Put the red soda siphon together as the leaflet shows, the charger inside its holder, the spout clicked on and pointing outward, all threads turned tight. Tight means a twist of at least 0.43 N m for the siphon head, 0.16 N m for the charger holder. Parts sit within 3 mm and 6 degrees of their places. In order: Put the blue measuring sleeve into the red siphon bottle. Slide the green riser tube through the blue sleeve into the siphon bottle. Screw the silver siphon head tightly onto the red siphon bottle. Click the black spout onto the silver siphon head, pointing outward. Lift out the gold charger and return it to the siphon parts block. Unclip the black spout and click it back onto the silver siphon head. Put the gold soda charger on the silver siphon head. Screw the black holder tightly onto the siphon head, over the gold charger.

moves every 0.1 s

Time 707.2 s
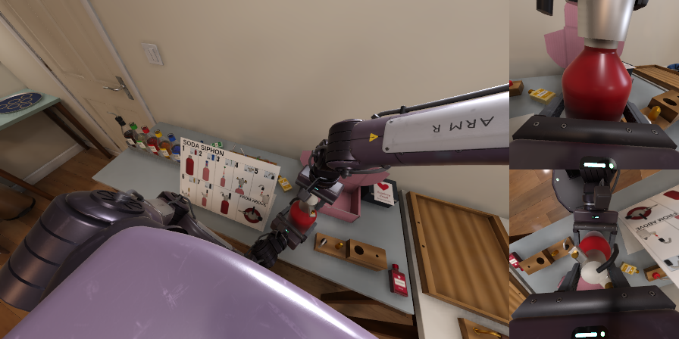C551 R545620316500600500429500570051e570498263 L549652320572517567568500427094e439610303

R501499499500554501500e528519505
R501499498500557500500
R501499498500558500500
R500499498500558500500
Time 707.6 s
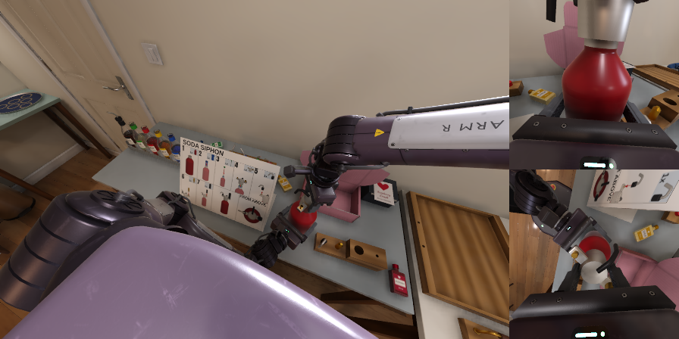C551 R545620316500600500496500600051e580505265 L549652320572517567568500427094e439610303

R500499498500557500500
R500499498500557500500
R500499498500558500500
R500499498500558500500
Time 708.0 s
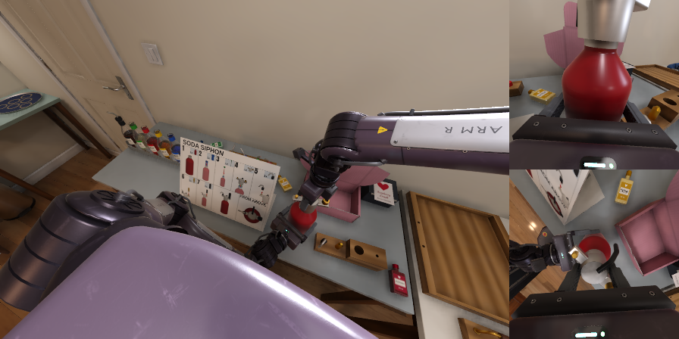C551 R545620316500600500581500559051e587512266 L549652320572517567568500427094e439610303

R500499498500558500500
R500499498500558500500e509514502
R500499498500557500500
R500499498500557500500e505511502
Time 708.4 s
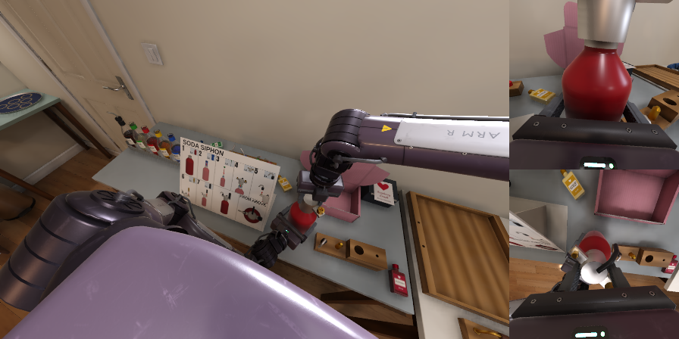C551 R545620316500600500597500475051e592519267 L549652320572517567568500427094e439610303

R500499498500558500500
R500499498500558500500e505511502
R500499498499558500500
R500499498499558500500e503510502
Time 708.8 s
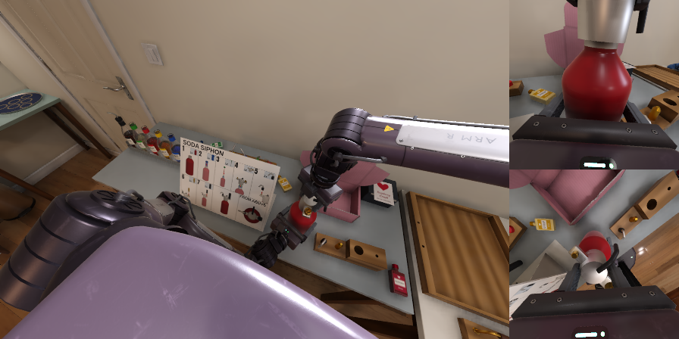C551 R545621316499600500543500410051e595524267 L549652320572517567568500427094e439610303

R499499498499558500500e501505501
R499499497499557500500e499501501
R499499497499557500500e499501501
R499499498499558500500e500499500
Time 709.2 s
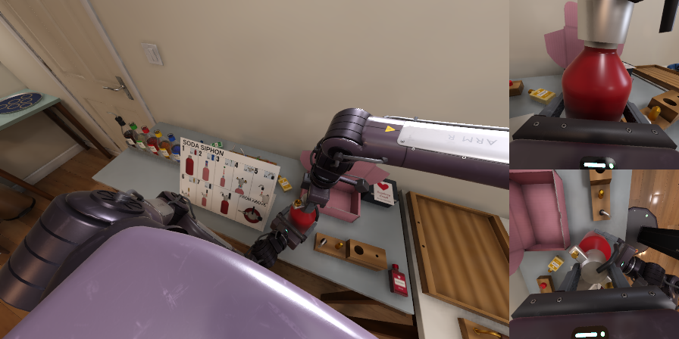C551 R545621316500600501469500405051e595525267 L549652320572517567568500427094e439610303

R500499498499558500500e499501501
R500499498499558501500e499500501
R499499498500558501500
R499499498500557500500e500503501
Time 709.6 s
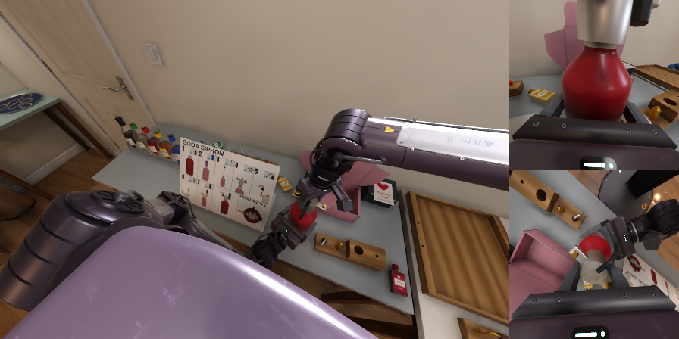C551 R545621316500600501404500474051e596526268 L549652320572517567568500427094e439610303

R500499499500555501500e499499500
R500499499500545501500
R500499498500534500500
R500499499500524501500
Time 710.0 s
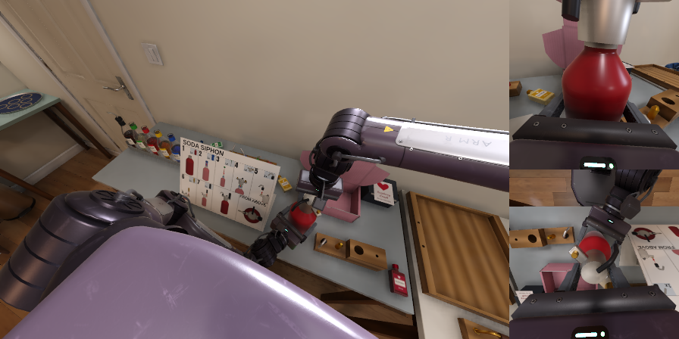C551 R545621316500600501405500532051e596527268 L549652320574517566567500425094e438610304

R500499499500516501500e506517501
R500499499500510500500
hold
hold
hold
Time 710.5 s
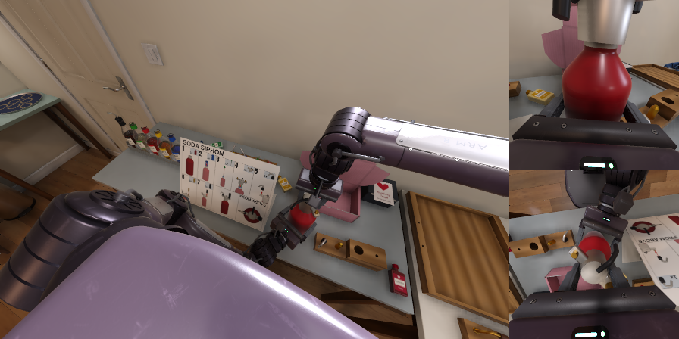C551 R545621316500600500409500540051e597532268 L549652320574517565566500425094e438610304

hold
hold
hold
R500500499
hold
hold
R500500499500503500513
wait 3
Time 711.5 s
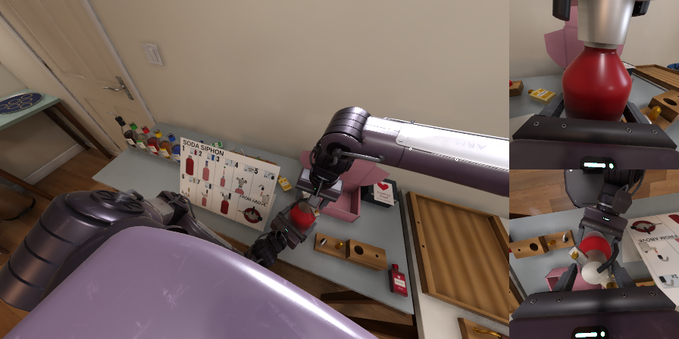C551 R545621316500600500409500542064e597532268 L549652320572517567568500427094e439610303

hold
hold
R500491498
R500476498
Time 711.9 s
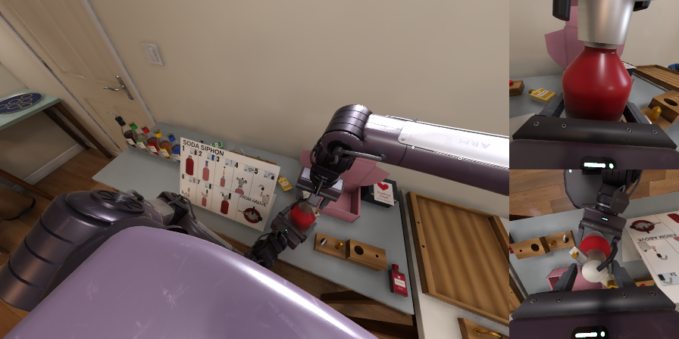C551 R545620316500600500410500543064e597531268 L549652320572517567568500427094e439610303

R509468500501495500489e504480490
R525469501502487499500e507467481
R542474503503477498500e507458473
R554480505504467497500e509462469
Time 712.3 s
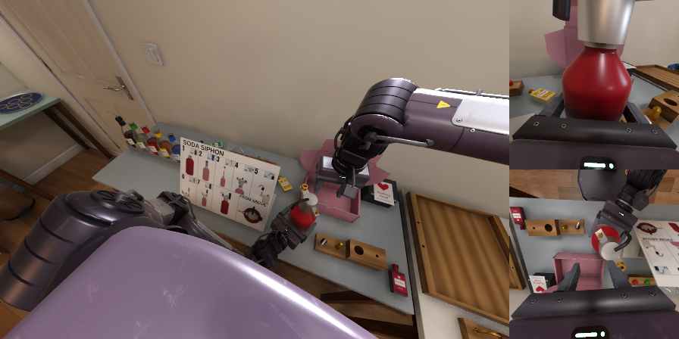C551 R558606318502600504402501518053e600518260 L549652320572517567568500427094e439610303

R557489503504459495500e512477470
R552499499504453493500e517493474
R545513491504450491500e520502476
R541527480503452490500e521505475
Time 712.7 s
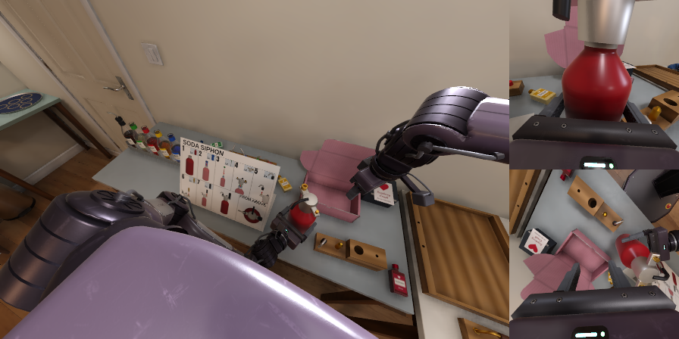C551 R578607317506599512410510458053e607512247 L549652320572517567568500427094e439610303

R533537473502453489500e521512477
R520540473502453489500e522524482
R506540477501452487500e523538489
R494537483500451485500e515538500
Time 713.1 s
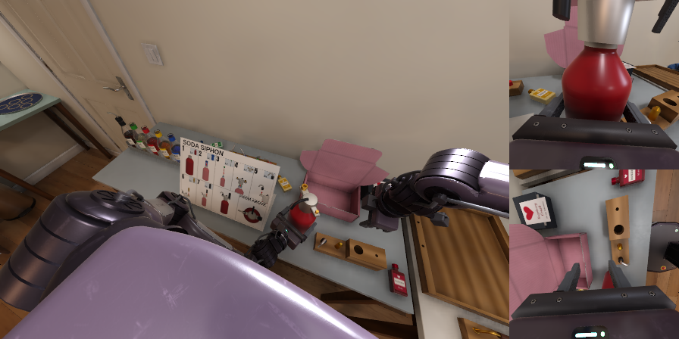C551 R587626306512597522471524407053e617522239 L548652320572517567568500427094e438610304

R484535487499451483500
R475535490499451483500e497522520
R471533492498451482500e494524524
R474527493498453480500e490524527
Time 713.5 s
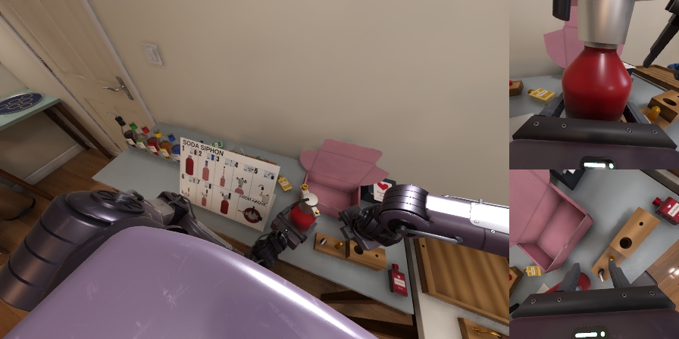C551 R577641302518593531548519414053e617533246 L549652320572517567568500427094e439610303

R477522495498457481500e488517525
R479519496498464484500e490520520
R484515497498474488500e492518515
R489509498498483492500e492508512
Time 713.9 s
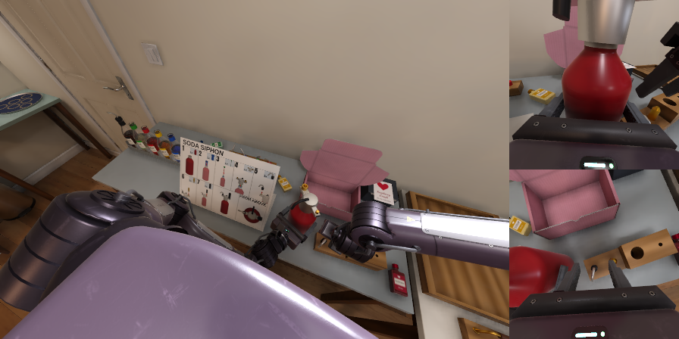C551 R570649300522590537583503444053e612541255 L549652320572517567568500427094e439610303

R494504499499491496500
R497501499500497499500
hold
hold
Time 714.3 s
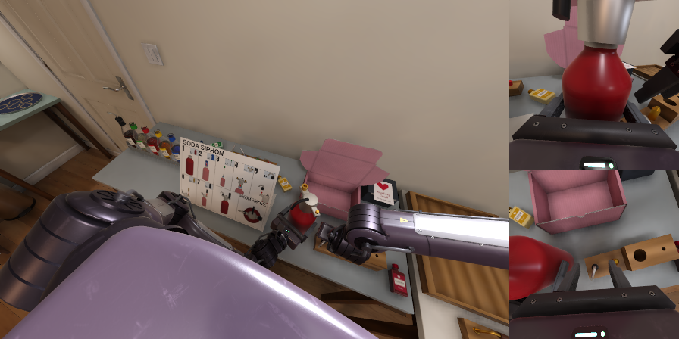C551 R568650300522590538587500451053e611541257 L549652320572517567568500427094e439610304

hold
hold
hold
R499500499
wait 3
R499510500501500500485e503513500
R498521499e504525497
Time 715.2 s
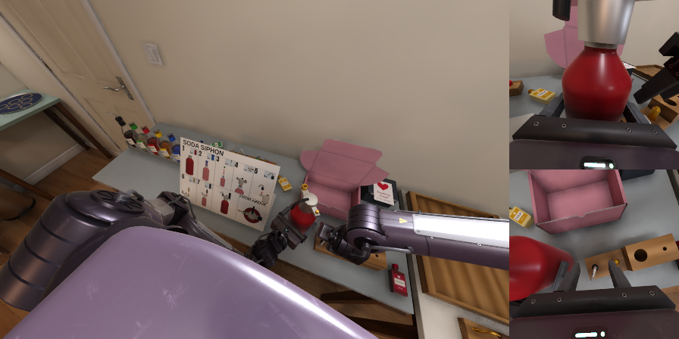C551 R568650301522590539587500451053e611544257 L549652320572517567568500427094e439610303

R499525499e504525498
R499523499e503524496
R499522499e503524494
R499521499e500520496
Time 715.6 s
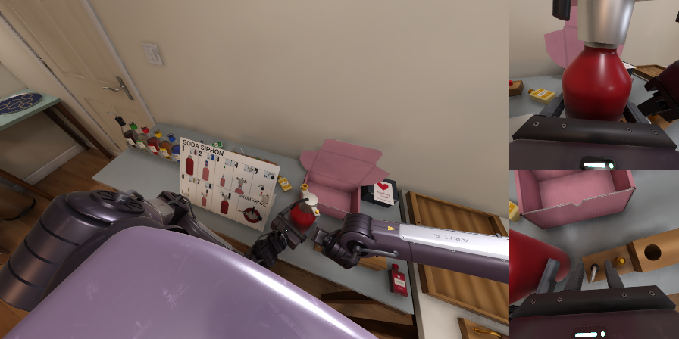C551 R568661300522590539587500451038e612555255 L549652320572517567568500427094e439610303

R499518499501499500500e500514497
R499513499e500510497
R500506499e499506498
Re500503498
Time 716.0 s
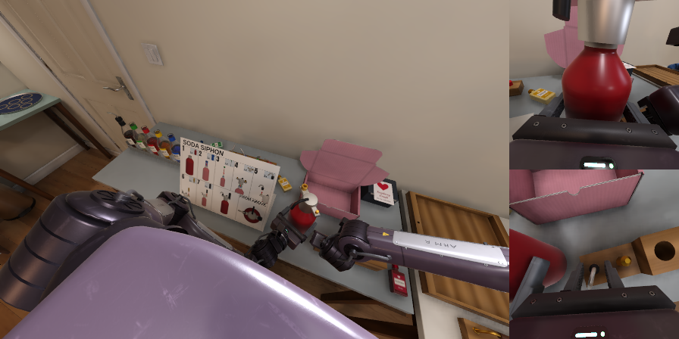C551 R568669300522589540588500452038e612559254 L549652320572517567568500427094e439610303

hold
R499500499500500500462
hold
hold
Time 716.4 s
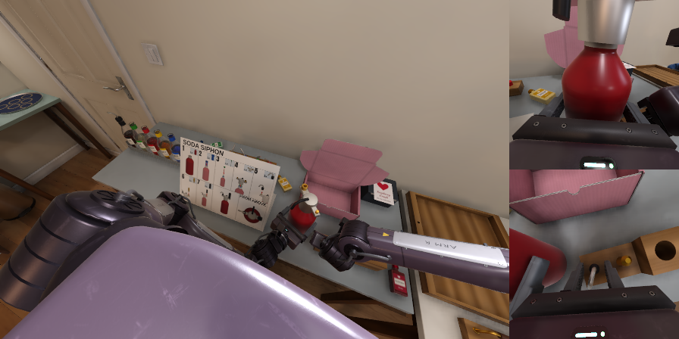C551 R568669300521589539588500452038e612560254 L549652320572517567568500427094e439610303

hold
hold
hold
hold
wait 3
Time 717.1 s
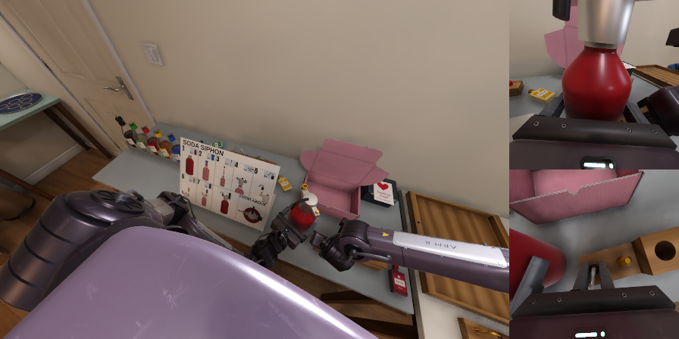C551 R568669300521589539588500452017e612560254 L549652320572517567568500427094e439610303

R499485499
R500470499499499500500
R502466500498491500500
R504467502497481500500
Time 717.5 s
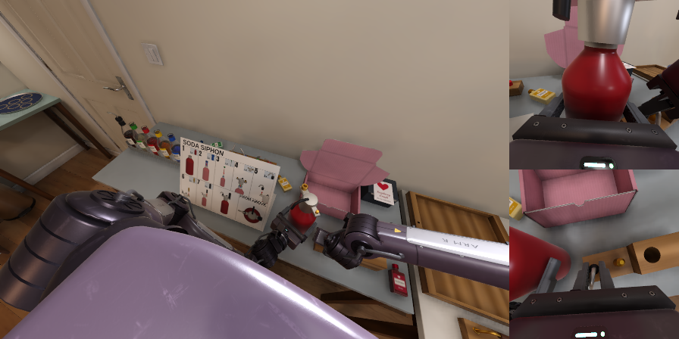C551 R568659300519590539590500457017e615554251 L549652320572517567568500427094e439610303

R505467502495473500500
R505464503495469501500e518473464
R504456504497471502500e516477461
R501449505498475501500
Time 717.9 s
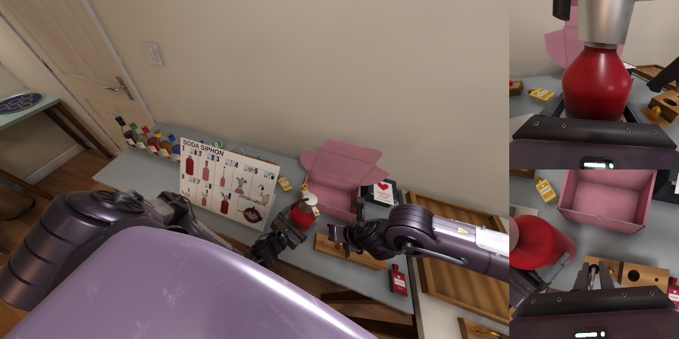C551 R571645302503592538600499493017e623541236 L549652320572517567568500427094e439610303

R494448504499473501500
R487451502501470501500
R480456498502467502500
R476460495503468502500
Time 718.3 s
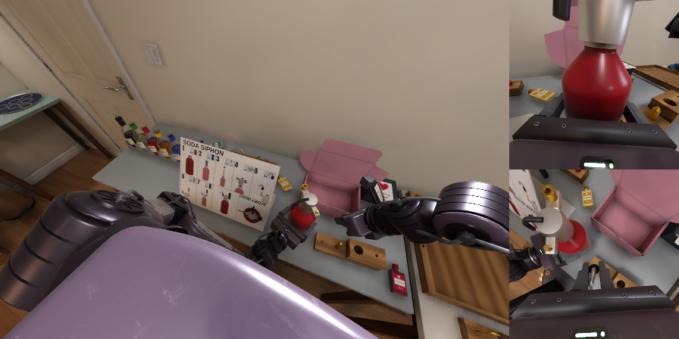C551 R567623303486592536593501536017e624532226 L549652320572517567568500427094e439610304

R476468495503475502500e498487493
R478477495503484501500e496488500
R480483496502489501500
R484487497501492501500
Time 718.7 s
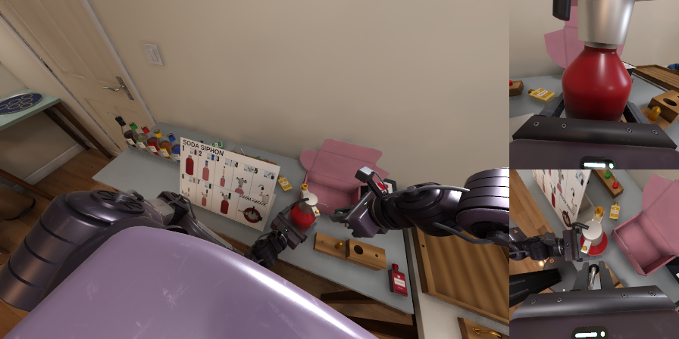C551 R557610301471590533575500566017e624527224 L549652320572517567568500427094e439610304

R489491497501495501500
R492493497501497500500
R494495498501498500500
R496497499
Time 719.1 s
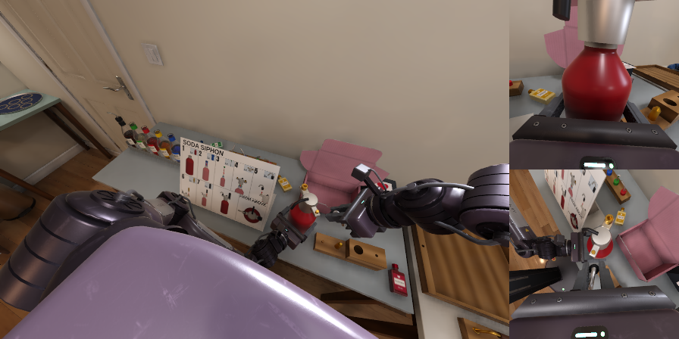C551 R553607300469589532571500570017e623526224 L549652320572517567568500427094e439610304

hold
R499499499
hold
R499499499500499500500
hold
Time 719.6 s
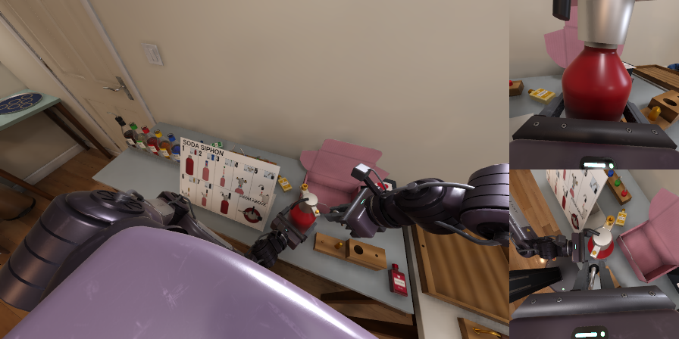C551 R553606300468589532570500571017e623526224 L549652320572517567568500427094e439610304

hold
R494502504500498500500
R489505509500495500500
R487506511500493500500
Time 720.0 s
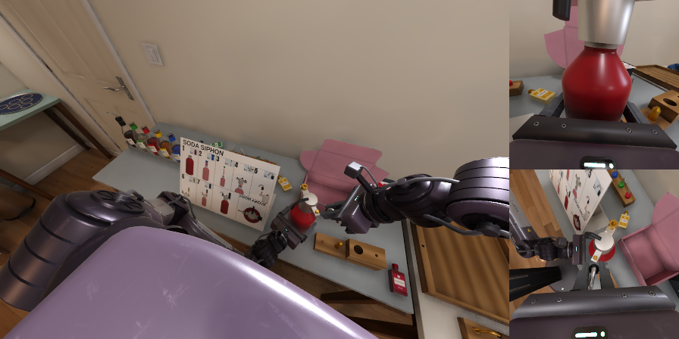C551 R550608303466589530567500575017e622526228 L549652320572517567568500427094e439610304

R488505511500494500500
R491503508500495500500
R493502505500497500500
R496504501
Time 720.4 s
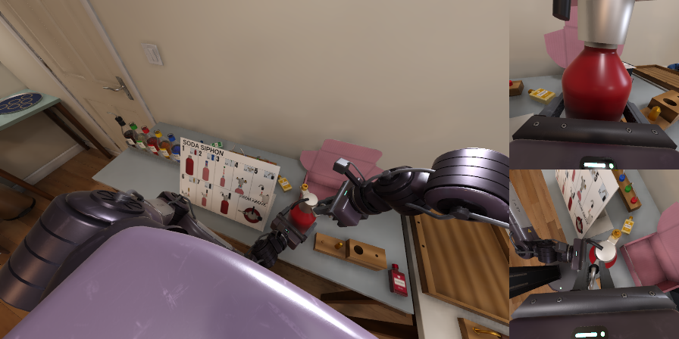C551 R547610306465589527562500579017e620526235 L549652320572517567568500427094e439610303

R499506499500499500500
R500505499
R499504499500501500500
R499504499500505500500
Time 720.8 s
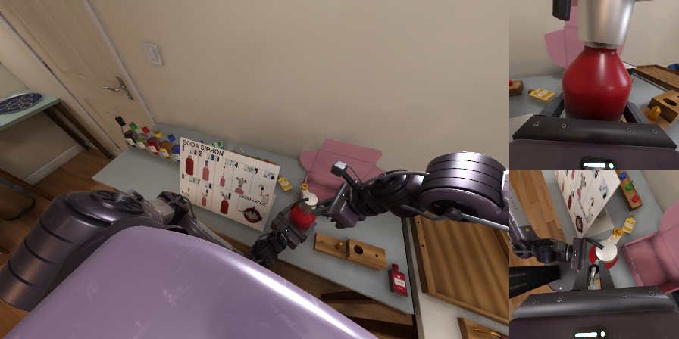C551 R546612306465589528562501578017e620527236 L549652320572517567568500427094e439610303

R499503499500509500500
R499503499500511500500
R499503499500510500500
R499503499500508500500
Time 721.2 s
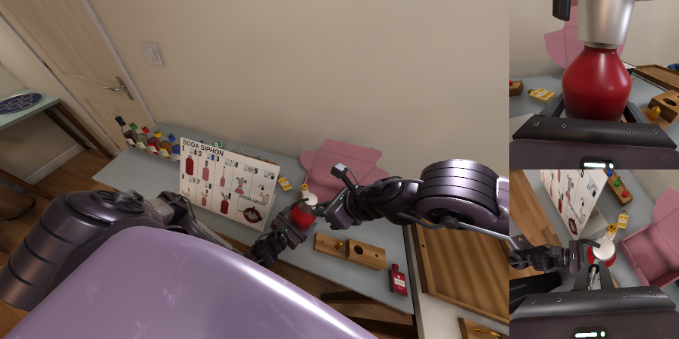C551 R547614307469589532573500569017e620528236 L549652320572517567568500427094e439610304

R499502499500506500500
R499501499500503500500
hold
hold
R499504499
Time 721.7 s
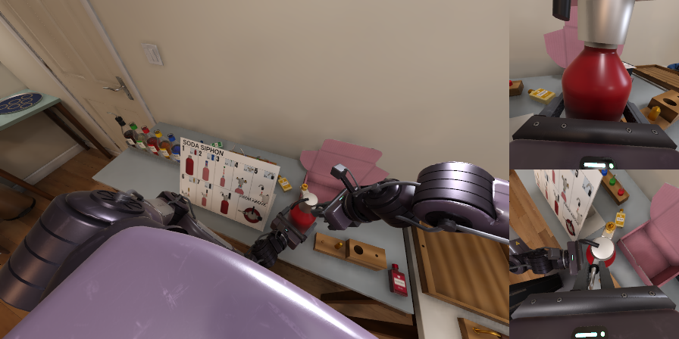C551 R547614307471589534576500565017e620529236 L549652320572517567568500427094e439610304

R499508499e498501504
R499512499
R499516499
hold
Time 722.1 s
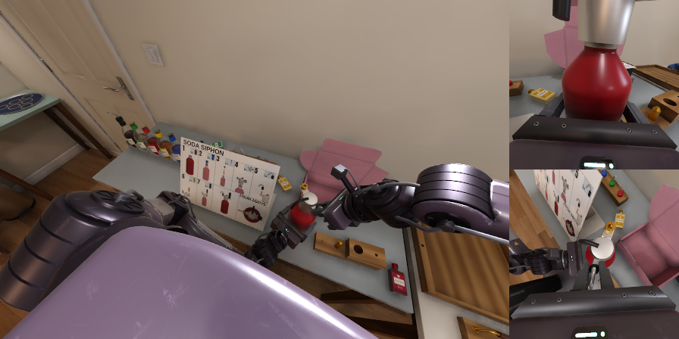C551 R547615308470589536576500565017e620528237 L549652321572517567568500427094e439610305

hold
R499510498
R499504498
R499500498498500499500
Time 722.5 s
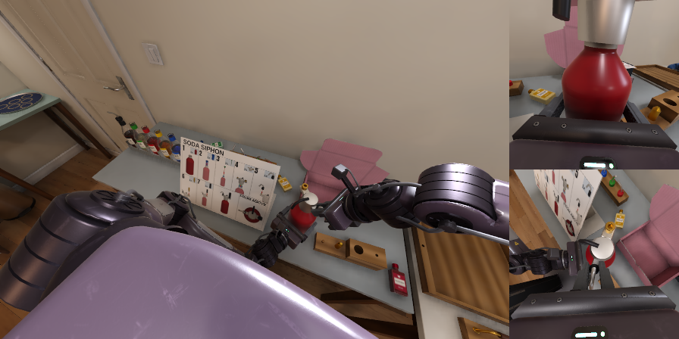C551 R547615307470589535576500565017e621528236 L549652320572517567568500427094e439610304

R499498498
R498497498
hold
hold
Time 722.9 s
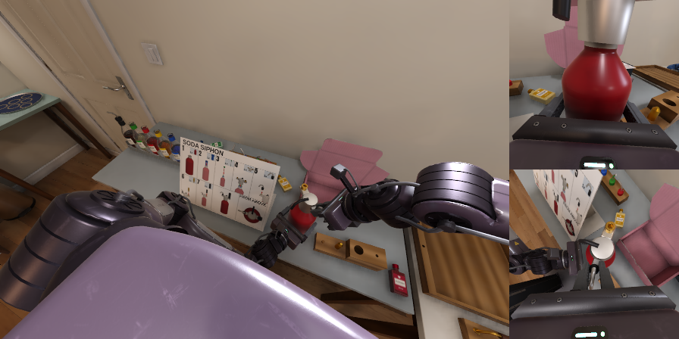C551 R547614307471589534576500564017e620528236 L549652320572517567568499427094e438610303

hold
R499493499
R500489499
R499492499
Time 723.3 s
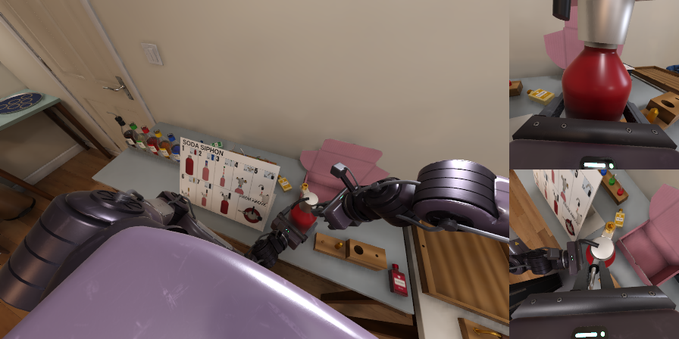C551 R547613307472590534576500564017e620527237 L549651320572517567568499427094e439610303

R499497499
R499500499
R499501498
hold
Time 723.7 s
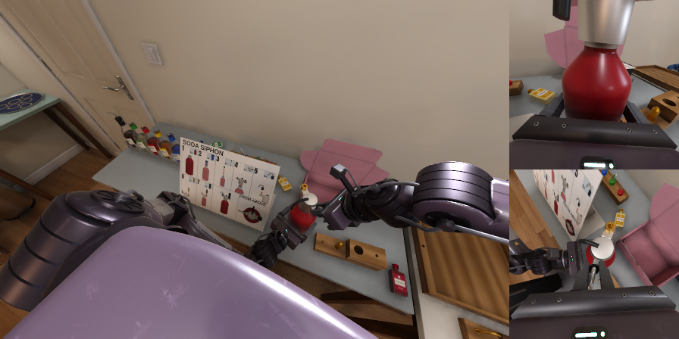C551 R546614307471589534576500564017e620528237 L549652320572517567568499427094e438610303

R500499498
hold
hold
R499503499
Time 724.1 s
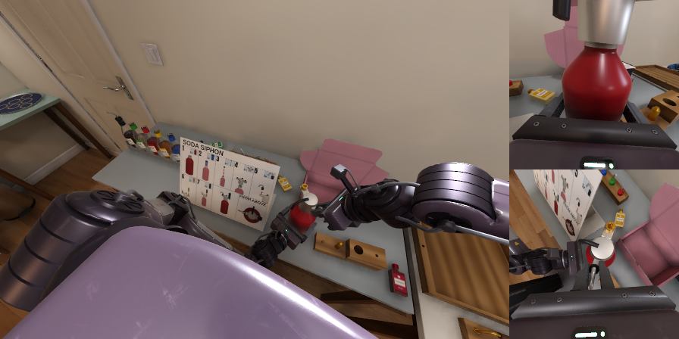C551 R547615307471589534576500565017e620528237 L549652320572517567568500427094e439610303

R499507499
R499513499
R499518499
R499520499
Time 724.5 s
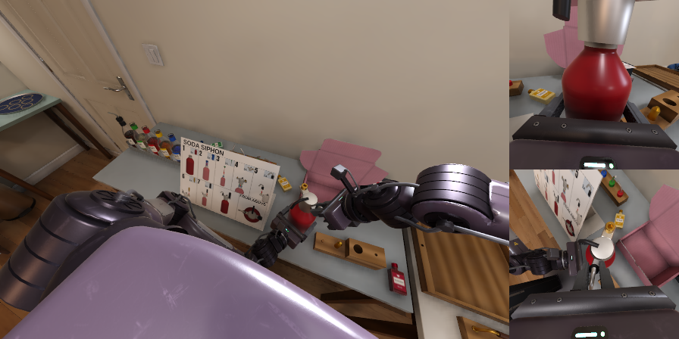C551 R547615308470589536576499565018e621529238 L549652321572517567568500427094e439610305

R499518499
R499509499
R499501499
R499498499
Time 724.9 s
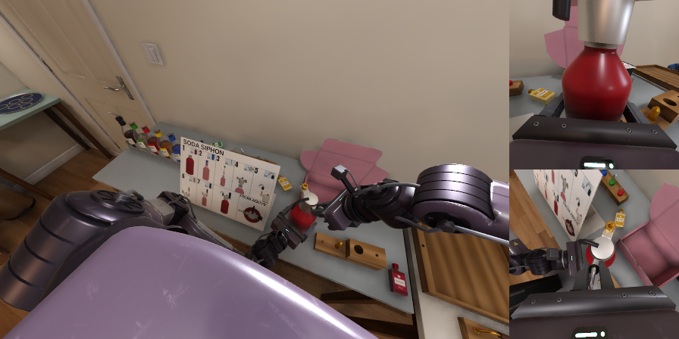C551 R547615307470589535576500564017e621529237 L549652320572517567568500427094e439610304

R498496499
hold
R499496497
R499496497
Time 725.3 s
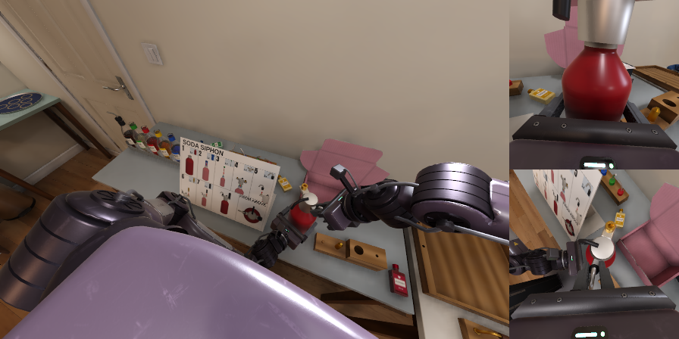C551 R547615307471589534577500564017e620529237 L549651320572517567568499427094e439610303

hold
hold
hold
R499499498500500500519
hold
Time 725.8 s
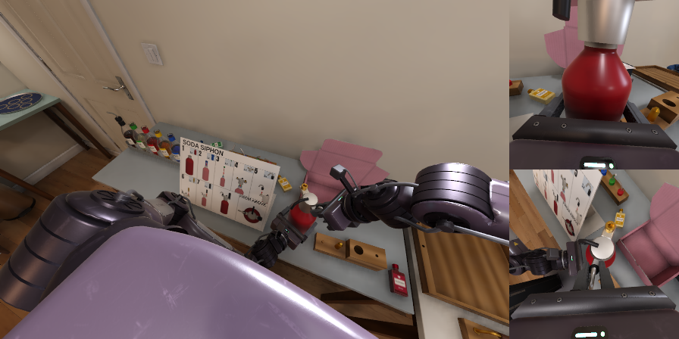C551 R547615307471589535577500564017e620529237 L549651320572517567568499427094e439610303

R500498498
hold
hold
hold
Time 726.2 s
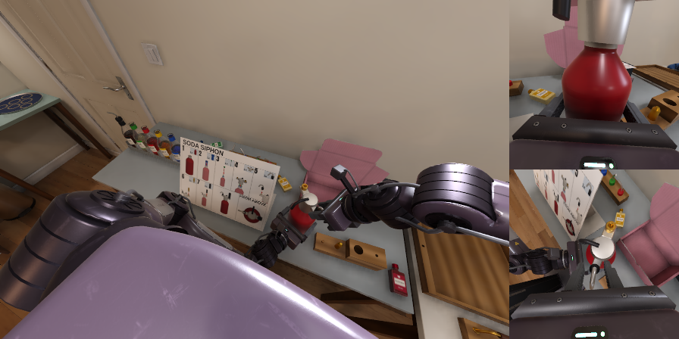C551 R547615307471589535577500564036e620529237 L549652320572517567568500427094e439610304

R499498500e498495502
R499486500
R501474499500500500514
R511470497499499499500
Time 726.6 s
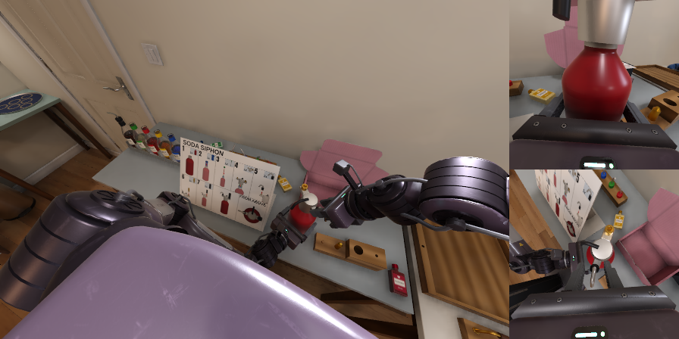C551 R547609307471589534577500564036e620525235 L549652320572517567568500427094e439610303

R524474497499497499500
R537492497498494498500
R545515496497490497500
R542533495497489497500
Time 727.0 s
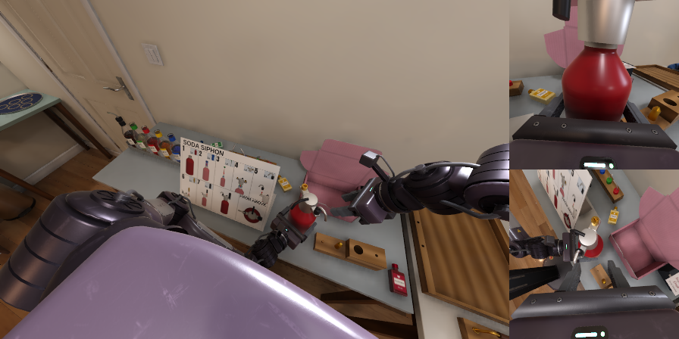C551 R562606306471591529570500571050e623526225 L549652320572517567568500427094e439610304

R534544493498489496500e504513498
R525549490498490496500e503513503
R519551486498491497500e503517504
R515552485498492498500
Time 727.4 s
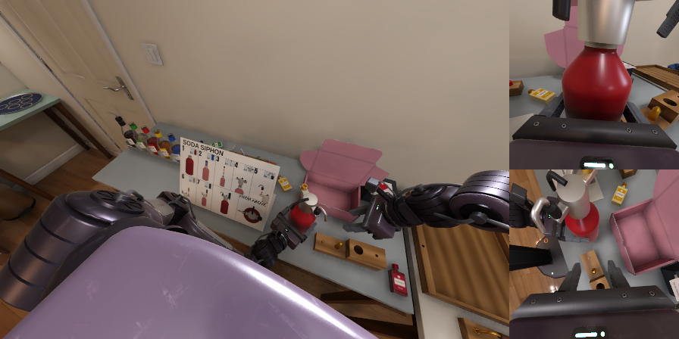C551 R574627301471593521558500581050e625532224 L549652320572517567568500427094e439610303

R511551486499494498500e504527504
R508544488499495499500e503526504
R506536490499496499500e501517506
R504525494e500510506
